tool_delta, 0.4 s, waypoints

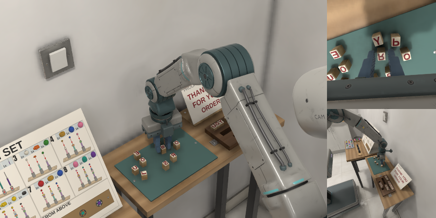R -33 1030 1045, 0 100 0, 90 1 44, 24. Base. Camera 1056, -2 64 76, 100 3 0

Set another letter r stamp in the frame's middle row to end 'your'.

R500500494500500500476 B500500500
